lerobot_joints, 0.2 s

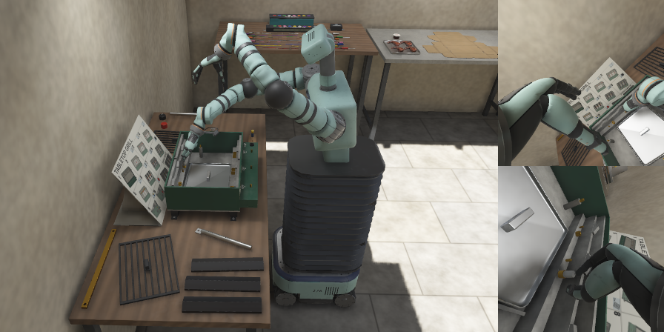R joints 86 21 -70 61 83 -48 -10, 641 73 120, 41 -7 -91, 25 97 4, 11, tips 13 22 104, 13 54 104, 5 37 62. L joints 135 61 -81 87 131 -109 90, 514 128 509, 0 0 -100, -100 0 0, 81, tips 13 10 103, 18 -89 104, 3 -90 105. Torso joints 220. Base. Camera 351 1564 1176, 1 -81 -59, -100 -2 1
{"right_j1.pos": 85.9, "right_j2.pos": 20.9, "right_j3.pos": -70.1, "right_j4.pos": 60.6, "right_j5.pos": 82.8, "right_j6.pos": -48.2, "right_j7.pos": -10.2, "right_grip.pos": 13, "right_thumb_x.pos": 12.8, "right_thumb_y.pos": 22.3, "right_thumb_z.pos": 103.9, "right_index_x.pos": 12.7, "right_index_y.pos": 54.4, "right_index_z.pos": 104.3, "right_middle_x.pos": 5.5, "right_middle_y.pos": 37.1, "right_middle_z.pos": 61.8, "left_j1.pos": 134.6, "left_j2.pos": 61.0, "left_j3.pos": -80.7, "left_j4.pos": 86.7, "left_j5.pos": 131.5, "left_j6.pos": -108.9, "left_j7.pos": 90.5, "left_grip.pos": 100, "left_thumb_x.pos": 12.7, "left_thumb_y.pos": 10.3, "left_thumb_z.pos": 103.3, "left_index_x.pos": 17.8, "left_index_y.pos": -89.0, "left_index_z.pos": 104.3, "left_middle_x.pos": 3.4, "left_middle_y.pos": -89.5, "left_middle_z.pos": 105.2, "t1.pos": 220.2, "forward.pos": 0.0, "left.pos": 0.0, "turn_left.pos": 0.0}

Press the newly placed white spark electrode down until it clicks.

{"right_j1.pos": 85.5, "right_j2.pos": 19.8, "right_j3.pos": -70.5, "right_j4.pos": 58.1, "right_j5.pos": 83.7, "right_j6.pos": -48.4, "right_j7.pos": -12.1, "right_grip.pos": 17, "right_thumb_x.pos": 12.7, "right_thumb_y.pos": 22.8, "right_thumb_z.pos": 104.0, "right_index_x.pos": 12.7, "right_index_y.pos": 58.9, "right_index_z.pos": 106.3, "right_middle_x.pos": 5.4, "right_middle_y.pos": 37.2, "right_middle_z.pos": 62.0, "left_j1.pos": 134.5, "left_j2.pos": 60.7, "left_j3.pos": -80.6, "left_j4.pos": 85.8, "left_j5.pos": 131.4, "left_j6.pos": -109.0, "left_j7.pos": 90.0, "left_grip.pos": 100, "left_thumb_x.pos": 12.7, "left_thumb_y.pos": 10.3, "left_thumb_z.pos": 103.3, "left_index_x.pos": 17.8, "left_index_y.pos": -89.0, "left_index_z.pos": 104.3, "left_middle_x.pos": 3.4, "left_middle_y.pos": -89.5, "left_middle_z.pos": 105.2, "t1.pos": 219.2, "forward.pos": 0.0, "left.pos": -0.1, "turn_left.pos": 0.0}
